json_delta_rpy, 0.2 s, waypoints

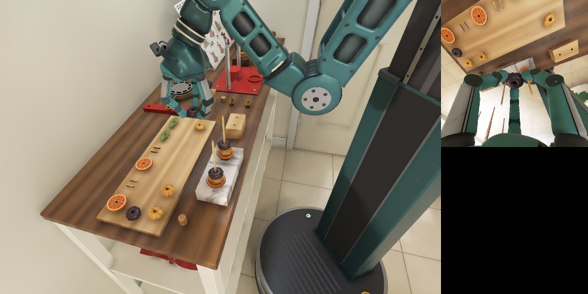R 400 -178 1034, 1 0 -100, -100 1 -1, 30, tips 0 -22 152, 20 12 152, -21 12 152. Base. Camera 478 296 1356, -20 -70 -69, -94 34 -7

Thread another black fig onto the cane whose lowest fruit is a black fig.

{"arm": {"position": {"x": -8.7, "y": -3.9, "z": 6.2}, "rotation": {"roll": 0.2, "pitch": 0.7, "yaw": -0.8}, "grip": 0.10, "thumb": {"thumb_x": 0.0, "thumb_y": 6.3, "thumb_z": -2.7}, "index": {"index_x": -8.0, "index_y": -4.4, "index_z": -3.6}, "middle": {"middle_x": 8.7, "middle_y": -5.2, "middle_z": -3.9}}, "base": {"forward": -0.2, "left": 0.0, "turn_left": 0.0}}
